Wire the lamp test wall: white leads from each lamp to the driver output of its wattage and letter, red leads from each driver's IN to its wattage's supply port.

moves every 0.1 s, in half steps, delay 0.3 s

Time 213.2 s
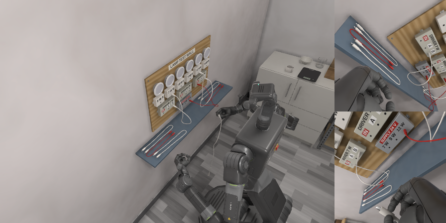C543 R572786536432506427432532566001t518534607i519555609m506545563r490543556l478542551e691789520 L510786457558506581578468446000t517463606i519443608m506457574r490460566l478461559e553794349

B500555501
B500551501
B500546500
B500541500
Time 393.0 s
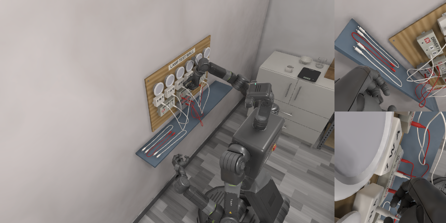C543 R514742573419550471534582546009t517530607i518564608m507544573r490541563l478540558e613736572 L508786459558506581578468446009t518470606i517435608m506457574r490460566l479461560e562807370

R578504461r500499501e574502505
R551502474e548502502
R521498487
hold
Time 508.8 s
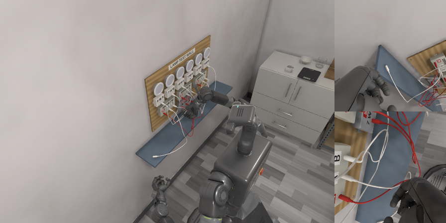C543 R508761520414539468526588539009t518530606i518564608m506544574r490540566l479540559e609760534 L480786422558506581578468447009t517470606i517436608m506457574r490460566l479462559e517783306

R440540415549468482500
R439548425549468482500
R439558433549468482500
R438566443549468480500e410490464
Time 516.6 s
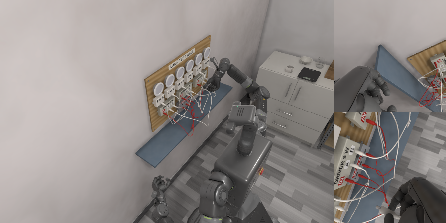C543 R548738560423553465536582545000t519536606i519556608m507545562r490543556l478542550e633734533 L480786422558506581578468447009t517470606i517436608m506457574r490460566l479462559e517783306

R462510548
R462506538i504481486
R460504534
R460504534t502518488i504483487
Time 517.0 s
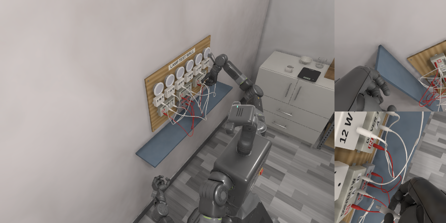C543 R546742580423553465536582544000t519536606i519556608m507545563r490543556l478542550e622734536 L480786423558506581578467447009t517470606i517436608m506457574r490460566l479462559e516783306

R459504532t502514492i503486491m500501499
R465502528t501509495i502490494r500501499
R477500517i502491494
R490498506
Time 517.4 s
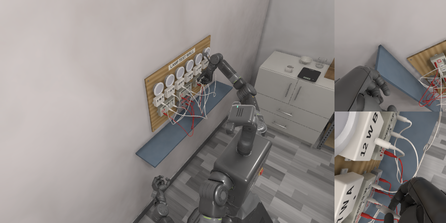C543 R539744587423553465536582544000t519536606i519556608m507545563r490543556l478542550e612732538 L480786422558506581578467447009t517470606i517436608m506457574r490460566l479462559e517783306

hold
Rm500499501r500500501
hold
hold
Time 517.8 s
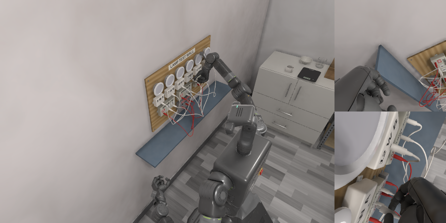C543 R534744591423553465537582544000t519536606i519556608m507546562r490544555l478542550e605730538 L480786422558506581578467447009t517470606i517436608m506457574r490460566l479462559e517783306

hold
R496498500
hold
hold
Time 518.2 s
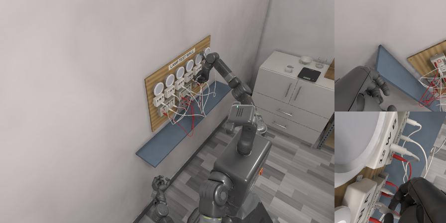C543 R534744591423553466537582544000t519536606i519556608m507545563r490544556l478542550e605730538 L480786422558506581578467447009t517470606i517436608m506457574r490460566l479462559e517783306

hold
hold
hold
hold
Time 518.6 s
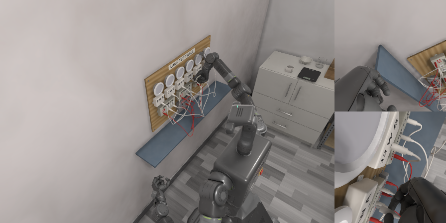C543 R534744591423553465537582544000t519536606i519556608m507545563r490544556l478542550e604730538 L480786422558506581578467447009t517470606i517436608m506457574r490460566l479462559e517783306

hold
hold
hold
hold
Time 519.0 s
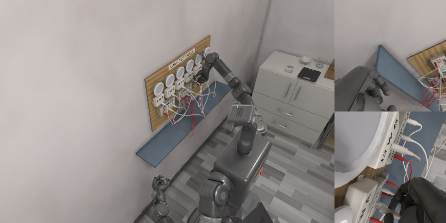C543 R534744591423553466537582544000t519536606i519556608m507545563r490544556l478542550e604730538 L480786422558506581578467447009t517470606i517436608m506457574r490460566l479462559e517783306

hold
hold
hold
hold
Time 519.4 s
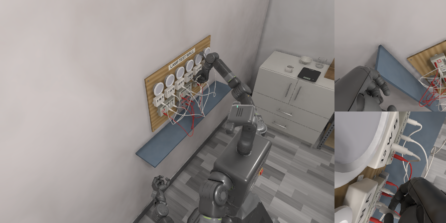C543 R534744591423553466537582544000t519536606i519556608m507545563r490544556l478542550e604730538 L480786422558506581578467447009t517470606i517436608m506457574r490460566l479462559e517783306

hold
hold
R490498504500498500500
R484498509502496502500
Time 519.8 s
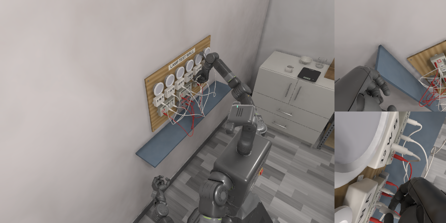C543 R534744591423553466537582544000t519536606i519556608m507545563r490544556l478542550e604730538 L480786422558506581578467447009t517470606i517436608m506457574r490460566l479462559e517783306

R479498511
R484498509502500502500
R492496508504508504500
R496496506506512506500
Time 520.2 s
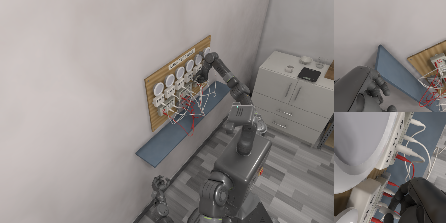C543 R532744592423553464535582545000t519536606i519556608m507545563r490544556l478542550e602729538 L480786422558506581578467447009t517470606i517436608m506457574r490460566l479462559e517783306

R496496506506510506500t501511495i502488493
R490496508t502513493i503486491
R482494509t502515492i502484489
R478492509t504517490i502482486
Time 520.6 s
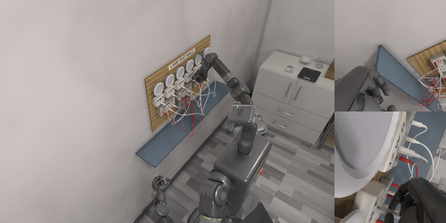C543 R531744594420551470535582545000t518536606i519556608m507545563r490544556l478542550e602730538 L480786422558506581578467447009t517470606i517436608m506457574r490460566l479462559e516783306

R480494507500500500500t505518489i504481486
Rt505519488i504480485
Ri505480485
hold
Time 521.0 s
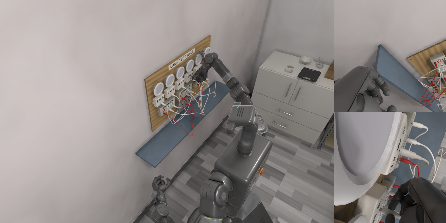C543 R530743595419551471535582545000t516536606i518557608m507545563r490544556l478542550e601730538 L480786422558506581578468447009t517470606i517436608m506457574r490460566l479462559e516783306

hold
R484496501
R484496499
R486496499
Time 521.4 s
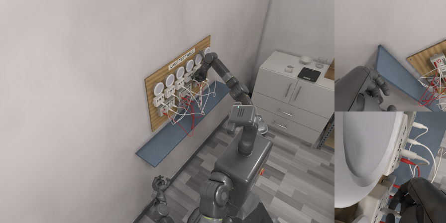C543 R530743595419551471536582545000t516536606i518557608m507545563r490544556l478542550e600729538 L480786422558506581578468447009t517470606i517436608m506457574r490460566l479462559e516783306

hold
hold
hold
R496496496
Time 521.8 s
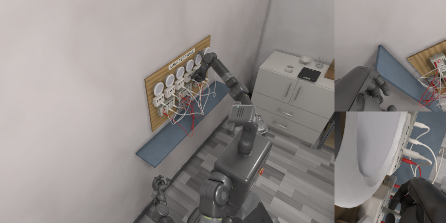C543 R529743595419551471536582545000t517536606i518557608m507545563r490544556l478542550e599729538 L480786422558506581578468447009t517470606i517436608m506457574r490460566l479462559e516783306

R502498492
R504498492
hold
R502496494
hold
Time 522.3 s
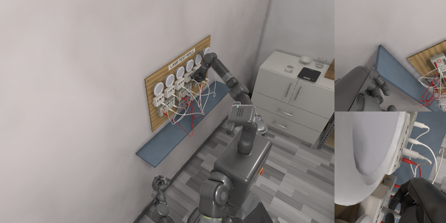C543 R529743595419551471535582545000t518536606i518556608m507545563r490544556l478542550e601730538 L480786422558506581578467447009t517470606i517436608m506457574r490460566l479462559e516783306

hold
hold
Rt501510495i502489493
Rt500501500i500499500
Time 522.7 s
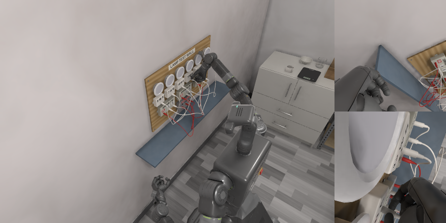C543 R529744595419551471535582545000t519536606i518556608m507545563r490544556l478542550e601730538 L480786423558506581578467447009t517470606i517436608m506457574r490460566l479462559e517783306

Rt500499500i500501500
Rt500498500i500502500
Rt500498499i500502499
Rt500497501i500502500
Rt499495501i499507499m500499504r500498503l500499503
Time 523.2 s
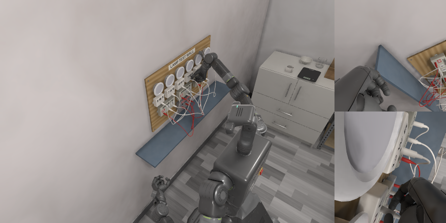C543 R530743595419551471535582545001t519535607i518558609m507545563r490544556l478542550e602730538 L480786423558506581578467447009t517470606i517436608m506457574r490460566l479462559e516783306

Rt499497500i499505499m500498507r500499503
Rm500499508r500498506l501498506
Rm499500506r500499503l500499503
R510494500m499501504
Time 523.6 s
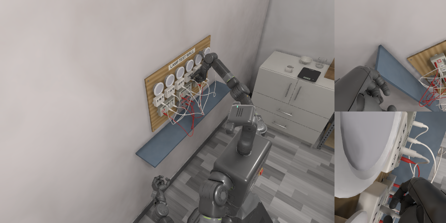C543 R530743594419551471535582545006t519532607i518561608m507544564r490543557l478542551e602730538 L480786422558506581578467447009t517470606i517436608m506457574r490460566l479462559e517783306

R526486503m500500503r500500502l500500502
R550480494m500500502
R571486473e582512496
R594494454r500500502l500500502e617520489
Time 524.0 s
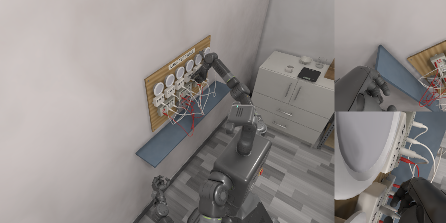C543 R531743594419551471535582545008t518531606i518565607m506543573r490541561l478540556e602730538 L480786422558506581578467447009t517470606i517436608m506457574r490460566l479462559e517783306

R607500439
R613502431l501500501
R611502429r500499501
R599502436l501499501
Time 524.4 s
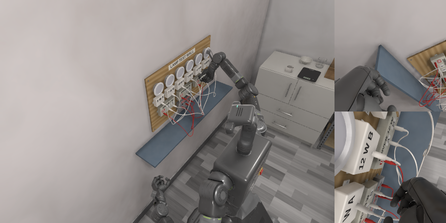C543 R545741589419551471535582545008t518530606i518565607m506543574r490541564l478540558e616732537 L480786422558506581578467447009t517470606i517436608m506457574r490460566l479462559e517783306

R578500449r500499501
R547500468
R521500485
hold
